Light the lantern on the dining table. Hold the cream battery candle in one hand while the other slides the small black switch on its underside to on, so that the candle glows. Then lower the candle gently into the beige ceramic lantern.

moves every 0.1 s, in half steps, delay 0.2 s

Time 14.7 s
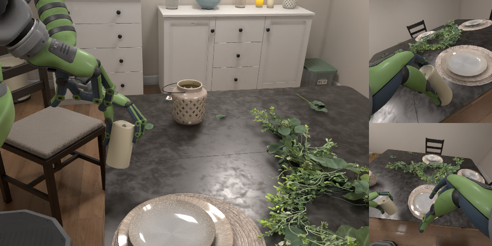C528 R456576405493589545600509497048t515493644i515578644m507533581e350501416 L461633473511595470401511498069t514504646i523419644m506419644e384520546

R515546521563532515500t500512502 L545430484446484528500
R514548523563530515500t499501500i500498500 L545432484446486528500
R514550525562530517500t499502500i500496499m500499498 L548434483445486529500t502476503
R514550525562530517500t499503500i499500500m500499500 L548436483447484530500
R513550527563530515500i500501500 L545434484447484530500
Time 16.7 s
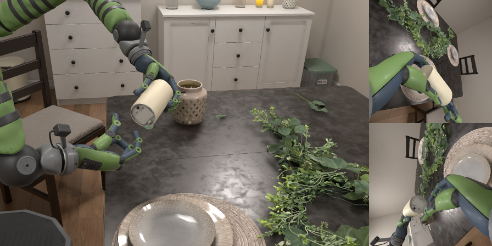C528 R470603432530488595579559483028t516510646i515570644m506535580e388516410 L485596459495529404415449489070t514504646i523419644m506419644e406543581

R497496501505496509500
R499496502511492520500
R501498503521486534500
R500498504530480549500
R500498504540476562500
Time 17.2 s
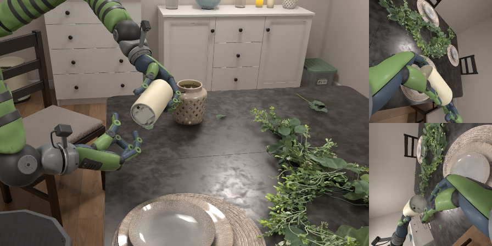C528 R470602433529486595577562485028t516510646i515570644m506535580e388517410 L485596459495529404415449489070t515505646i523419644m506419644e406543581

R500498506547474571500
R500500506552476575500
R499502508554478578500
R497500507556484579500
R494498509557488577500 Lt501479504m500511498
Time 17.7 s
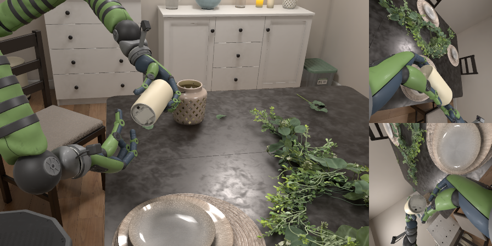C528 R470601433523471593544588517028t516510646i515570644m506535580e395521410 L485596459495529404415449489070t515505646i523419644m506419644e406543581

R494496510557492577500
R492496510557496577500e533534498
R491496511556498579500
R491494516553502578500
R501490535539502559500
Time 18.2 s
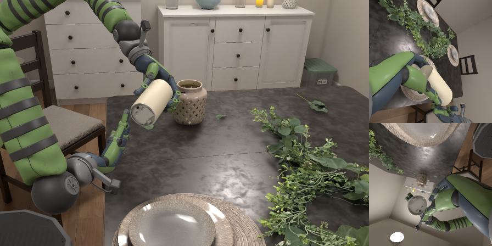C528 R471601434538451579490582556028t516510646i515570644m506535580e403529409 L485596459495529404415449489068t515503647i523420644m505420644e406543581

R510488554524502538500
R515488558510500517500
R513490548504500506500
R508492533
R504496523 L497496501
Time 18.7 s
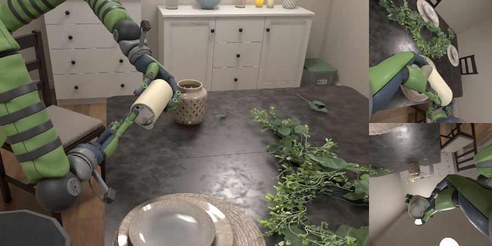C528 R472599439558451565464556574028t516510646i515570644m506535580e405529411 L485596459495529404415449489068t515503647i523420644m505420644e406543581

hold
R499496508
Rt499502500
R498496504
hold
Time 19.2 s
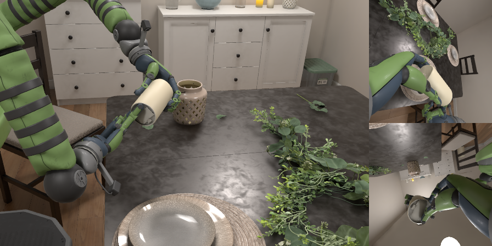C528 R474599445559451564463555575028t516509646i515570644m506535580e405528413 L485596459495529404415449489068t515503647i523420644m505420644e406543582

Rt498503500
Rt500519500
Rt501519500
hold
Lt502481502i497521496m501511498
Rt499507500i500498500
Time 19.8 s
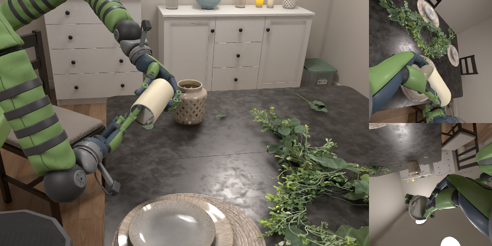C528 R474598444559451564463555575019t517518647i515570644m506535580e405528412 L486596460495529404415449489068t514503647i523420644m505420644e406543582

hold
Rt499506500
Lt504480503m501510498
hold
hold
R498498506
R498498504
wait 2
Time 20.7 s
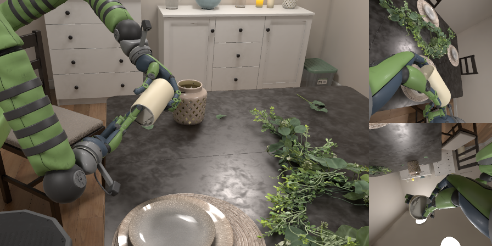C528 R474599444559451564464555575017t517520647i515571644m506535581e405528412 L486596460495529404415449489071t513505645i522420644m506419644e406543582

hold
Rt500510500
Rt502526499
hold
Rt501523499
Rt501518499i501493499 L494496493498500499500
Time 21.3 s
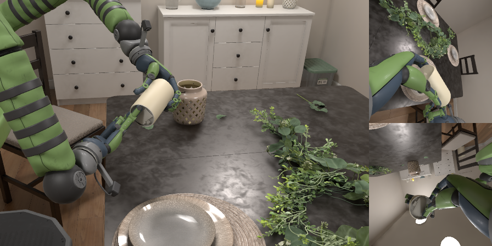C528 R474599444559451564463555575016t517522647i515572644m506535581e405529412 L486596460495529404415449489071t513505645i522420644m506419644e406543582

Rt500516499 Lt505479504i498521496m500510498
hold
hold
hold
Rt501524498
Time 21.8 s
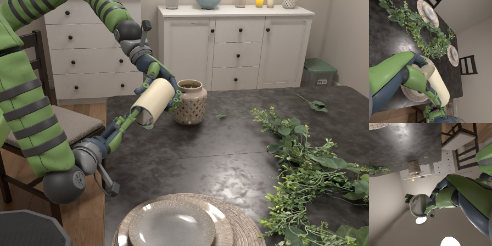C528 R474599444559451564464555575012t517527647i514574645m506535581e405529412 L486596460495529404414449490070t514505645i522420645m506419644e406544583

Rt502526498
hold
Ri501491499
Rt501522498
Ri501490498
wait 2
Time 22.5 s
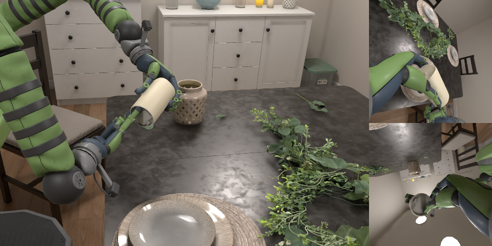C528 R474599444559451564463555575008t518531647i514575645m506535581e405529412 L486596461495528404414450490070t514504646i522420645m505419644e406544583

hold
R499496508
hold
hold
R499498508t501522497
Rt501525497
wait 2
Rt501523497
Rt501519497 Lt502479503
R501496509t501518497
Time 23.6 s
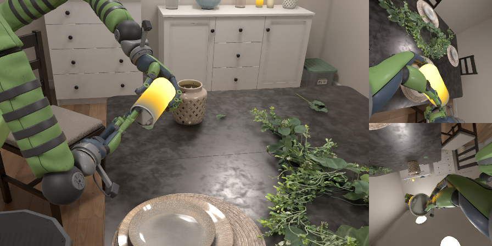C528 R474599443559451564463555575002t518537647i514574644m506535581e405529412 L486596461495528404414450490070t515504646i522420645m505419644e406544583

hold
hold
R497498501t500509499i500496499
R494498489t500499500i500499500
R488502471i500501500
R480502453t500499500i500502500 L491498494500500500500
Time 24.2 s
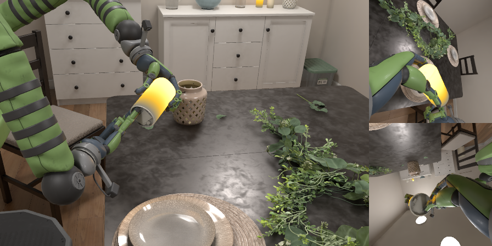C528 R474599443559451564463555575003t518537647i514574644m506535581e405529412 L486596461495528404414449490070t514504645i523419645m505419644e406544583

R474494431t500498501i501503500 L491502501505500498500
R469478416t499497501i500503500e471500460 L487508505512500496500
R467458411t498484500i500507499e456490459 L478520511523500492500
R466442413t497474499i500509500e443484453 L471532514534498490500
R470438421t497476498i501506499e447482465 L460546518545498486500
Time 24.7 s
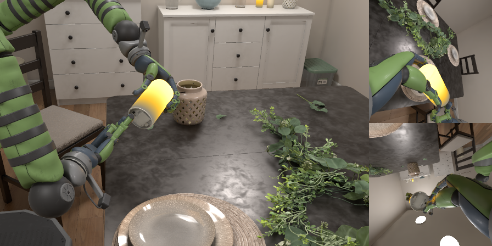C528 R470598433559452565463555575007t519533648i514577645m506534581e403530408 L485597460495531405414450489070t515504646i522419645m505419644e405541581

R473444433i501500500e453484468 L452554522554498483500e437418410
R480458449t498493499i500497500e463490474 L447560524561500482500e430424396
R485468464i500496500e473494481 L447562524564498481500e429436387
R491480479i500495500 L445564523565498479500
Ri500495500 L445566523565498479500
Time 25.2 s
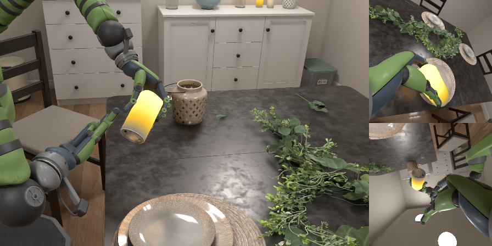C528 R465588417559452565463555575036t516507646i515583644m506533581e392526400 L477609463500559419410465474070t515504646i522419645m505419644e394526566

Ri500496500 L444568520567500480500
L444570520567500480500
L443572518567498480500
L443574518565498479500
L443576518565498479500
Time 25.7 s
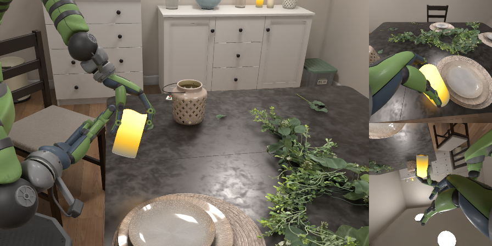C528 R464585414559451565463555575035t516505646i515577644m506534581e390526399 L468623469510586450407490464070t515504646i522419645m505419644e381518542

L445580519564500481500
L453586515554500483500
L462592513542500487500
L475582507527500492500t500479503i499520496m500509499
L487566505
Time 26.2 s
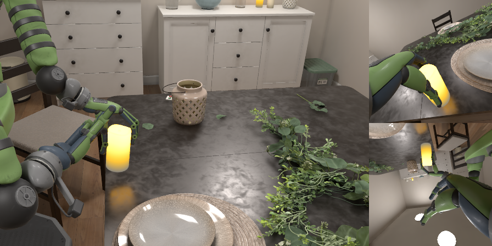C528 R464585414559451565463555575034t516505646i515577644m506534581e390526399 L457641476525597497408523467070t515505646i522419645m505419645e374525520

L494542504
L496526500
L497512501
hold
L497502501500500500500
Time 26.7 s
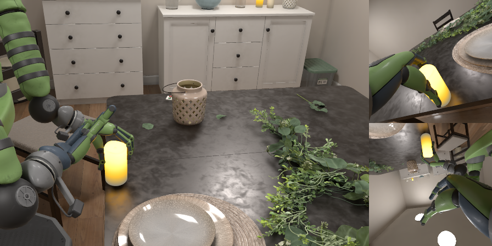C528 R464585414559451565463555575034t516505646i515577644m506534581e390525399 L454655477528595509409530470070t514505645i523420645m505419645e374534510

hold
hold
L497500501500500500500t501484503i498516497m500507499
L497498501501500498500t500495501i499505499m500502499
L495494502502500496500t500501502i500499500m500499500
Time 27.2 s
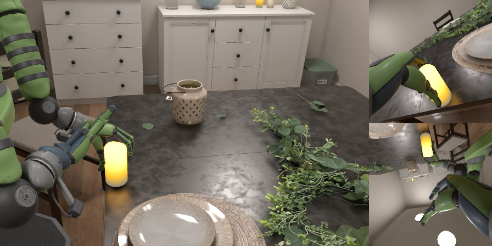C528 R464585414559451565463555575034t516505646i515577644m506534581e390526399 L454655477529595509410530470070t514505645i523419645m505419645e374535509

L497488503502500494500t500499501i500499500m500499500
L498480504501500492500t501496501i500498500m500498500
L502476505502500490500t500503498i500497500m500497500
L503474508504500491500t500507499i500493500m500493500
L503474508505500489500t501518497i500481499m500483499
